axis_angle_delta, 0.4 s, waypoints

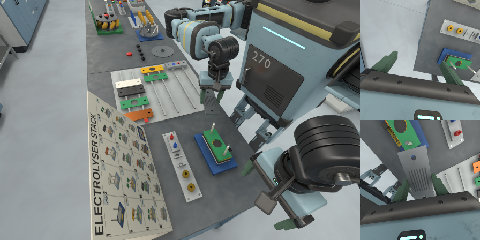R 349 -28 166, 0 0 -100, 90 -43 0, 56. L 475 336 227, 0 0 -100, -13 -99 0, 110. Base. Camera 713 333 619, -35 -54 -76, -88 48 6

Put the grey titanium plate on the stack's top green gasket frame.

right position: 3.3 13.1 -1.0; rotation: 0.03 -0.03 1.00 17.1; gripper: 5.1
left position: 0.0 0.0 0.0
base: 0.0 0.0 0.0
